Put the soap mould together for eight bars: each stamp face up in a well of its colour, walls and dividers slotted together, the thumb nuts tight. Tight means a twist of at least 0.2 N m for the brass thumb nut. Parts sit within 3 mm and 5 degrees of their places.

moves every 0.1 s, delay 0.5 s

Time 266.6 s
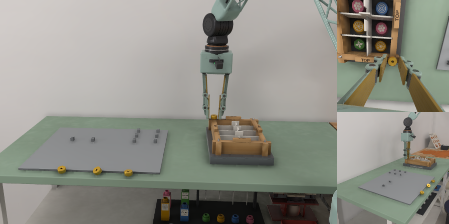C517 R541604602500600500400500504035e583437528

R500500500500461500500
R500500500500461500500
R500500500500460500500
R500500500500460500500
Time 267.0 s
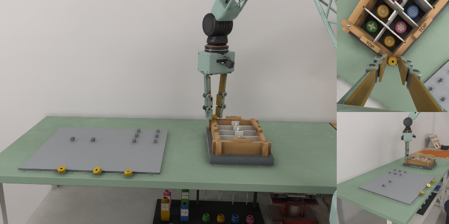C517 R541604602500600500416500446035e582437528

R500500500500461500500
R500500500500461500500
R500500500500460500500
R500500500500460500500
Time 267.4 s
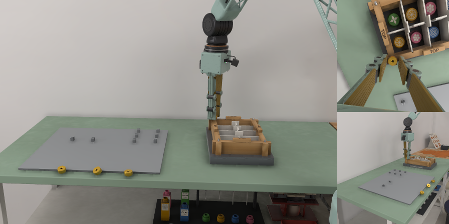C517 R541604602500600500462500407035e582437528

R500500500500461500500
R500500500500461500500
R500500500500460500500
R500499500500460500500
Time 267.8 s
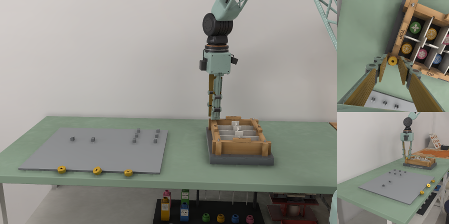C517 R541604602500600500522500402035e583437528

R500500500500461500500
R500500500500461500500
R500500500500460500500
R500500500500471500500
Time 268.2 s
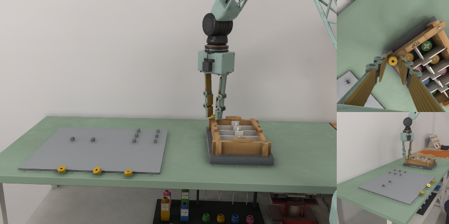C517 R541604602500600500574500433035e582437528

R500500500500488500500
hold
R500500500500500500465
R500500500
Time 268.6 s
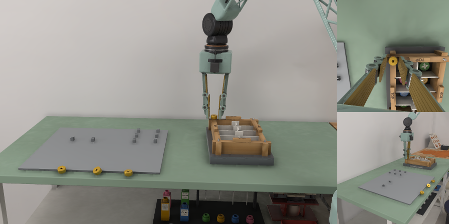C517 R541604602500600500599500488035e582437528

hold
hold
hold
hold
R499500500500518500500
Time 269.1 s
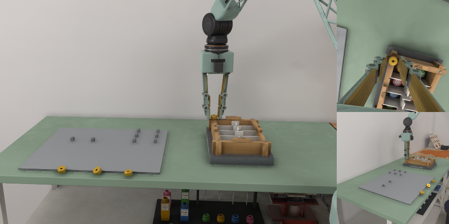C517 R541604602500600500600500507035e582437528

R499500500500535500500
R499500500500541500500
R500500500500541500500
R500500500500541500500
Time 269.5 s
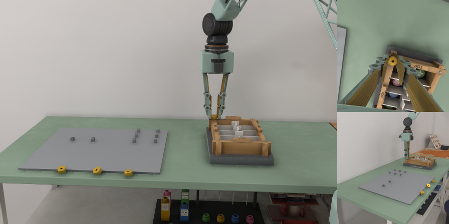C517 R541604602500600500600500507025e582437528

R499500500500541500500
R499500500500541500500
R500500500500540500500
R500500500500540500500
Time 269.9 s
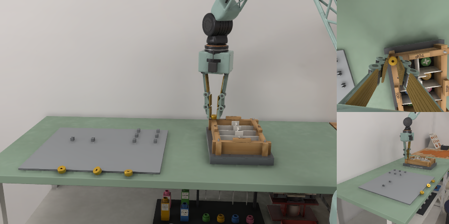C517 R541604602500600500591500459025e582437528

R500500500500541500500
R500500500500541500500
R500500500500540500500
R500500499500540500500
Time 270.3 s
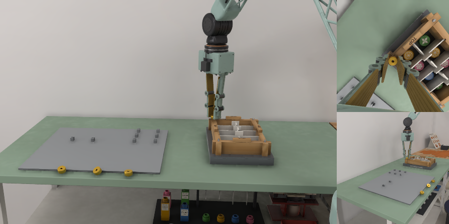C517 R541604602500600500549500413025e582437528

R500500499500540500500
R500500499500541500500
R500500499500541500500
R500500499500540500500
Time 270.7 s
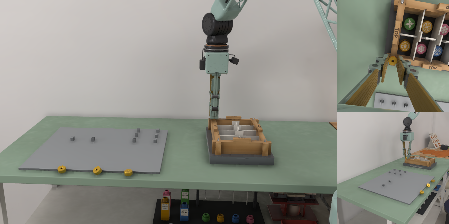C517 R541604602500600500489500401025e582437529

R500500499500541500500
R499500499500541500500
R499500500500538500500
R499500500499523501500
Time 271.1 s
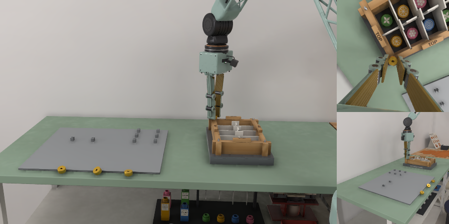C517 R541604602500600500433500426025e582437528

R500500500499508501500
hold
hold
R499500500501512500500
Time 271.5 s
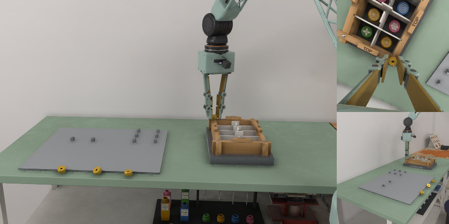C517 R541604602501600501402501479025e582437528

R499500500500523500500
R499500499500527500500
R499500500500528500500
R499500500500528500500
